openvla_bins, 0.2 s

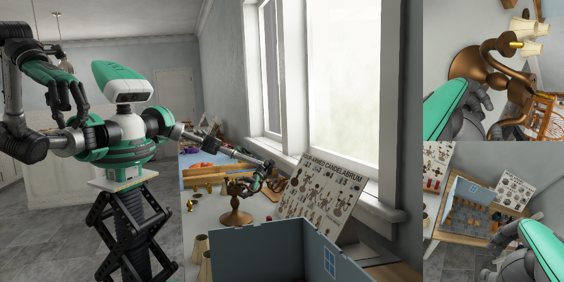R -307 -40 590, 7 98 16, 95 -2 -30, 27, tips 15 26 124, 24 68 126, 7 68 126, -10 40 67, -21 39 59. L 108 214 1253, -97 -1 -23, -10 -86 49, 11, tips 17 -28 106, 18 -65 108, 6 -43 74, -10 -40 66, -22 -39 60. Base. Camera 538, -8 -98 -16

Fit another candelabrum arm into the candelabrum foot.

128 128 128 128 128 128 70 128 128 128 128 128 128 128 128 128 128 128 128 128 128 128 128 128 128 128 128 128 29 128 128 128 128 128 128 128 128 128 128 128 128 128 128 128 128 128 128
